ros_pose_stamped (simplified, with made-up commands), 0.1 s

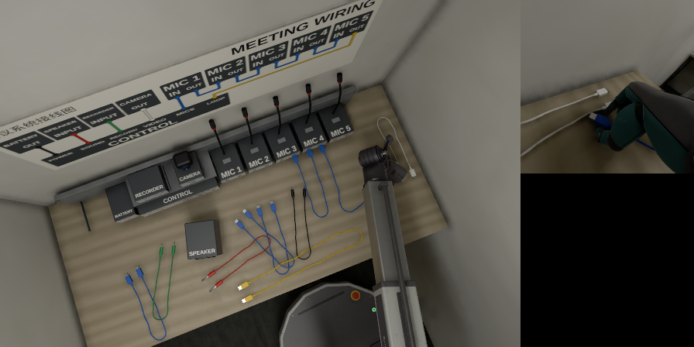R 666 -424 20, 18 -29 -94, -88 -48 -2, 13, tips 15 25 122, 15 70 123, 6 37 86, -9 31 78, -19 32 70. Base. Camera 626 146 1404, 17 -7 -98, -42 -91 0
pose: {position: {x: 0.6657, y: -0.4241, z: 0.0203}, orientation: {x: 0.845, y: -0.506, z: 0.153, w: 0.078}}
gripper: {position: 0.0130}
thumb: {thumb_x: 0.0149, thumb_y: 0.0251, thumb_z: 0.1220}
index: {index_x: 0.0151, index_y: 0.0695, index_z: 0.1231}
middle: {middle_x: 0.0063, middle_y: 0.0367, middle_z: 0.0862}
ring: {ring_x: -0.0087, ring_y: 0.0312, ring_z: 0.0780}
little: {little_x: -0.0186, little_y: 0.0323, little_z: 0.0702}
base: {forward: 0.0000, left: 0.0000, turn_left: 0.000}

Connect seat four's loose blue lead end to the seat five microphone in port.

pose: {position: {x: 0.6655, y: -0.4241, z: 0.0156}, orientation: {x: 0.845, y: -0.506, z: 0.153, w: 0.078}}
gripper: {position: 0.0133}
thumb: {thumb_x: 0.0150, thumb_y: 0.0252, thumb_z: 0.1220}
index: {index_x: 0.0151, index_y: 0.0698, index_z: 0.1228}
middle: {middle_x: 0.0063, middle_y: 0.0366, middle_z: 0.0865}
ring: {ring_x: -0.0088, ring_y: 0.0311, ring_z: 0.0775}
little: {little_x: -0.0182, little_y: 0.0326, little_z: 0.0709}
base: {forward: 0.0002, left: 0.0000, turn_left: 0.000}
